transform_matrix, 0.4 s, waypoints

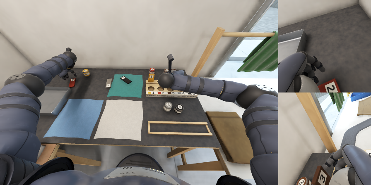R 645 -173 1010, 86 10 -50, 11 -99 -2, 23, tips 15 19 124, 16 68 126, 6 45 63, -10 43 56, -22 42 51. L 651 605 909, 27 11 -96, 39 -92 0, 41, tips 16 -8 125, 15 -85 125, 6 -43 74, -10 -40 66, -21 -39 60. Base. Head 5 50. Camera 127 7 1392, 64 6 -77, 9 -100 0
right matrix: 0.499 0.106 0.860 0.645 0.033 -0.994 0.104 -0.173 0.866 -0.024 -0.499 1.010; gripper: 0.023; thumb: 0.015 0.019 0.124; index: 0.016 0.068 0.126; middle: 0.006 0.045 0.063; ring: -0.010 0.043 0.056; little: -0.022 0.042 0.051
left matrix: 0.882 0.386 0.271 0.651 0.370 -0.922 0.109 0.605 0.292 0.004 -0.956 0.909; gripper: 0.041; thumb: 0.016 -0.008 0.125; index: 0.015 -0.085 0.125; middle: 0.006 -0.043 0.074; ring: -0.010 -0.040 0.066; little: -0.021 -0.039 0.060
base: 0.000 0.000 0.000
head: 0.086 0.871

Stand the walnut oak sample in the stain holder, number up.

right matrix: 0.464 0.018 0.885 0.655 -0.013 -1.000 0.027 -0.178 0.886 -0.024 -0.464 1.002; gripper: 0.007; thumb: 0.016 0.038 0.120; index: 0.018 0.049 0.120; little: -0.021 0.041 0.052
left matrix: 0.882 0.386 0.271 0.651 0.370 -0.923 0.108 0.606 0.292 0.005 -0.957 0.909
head: 0.088 0.872
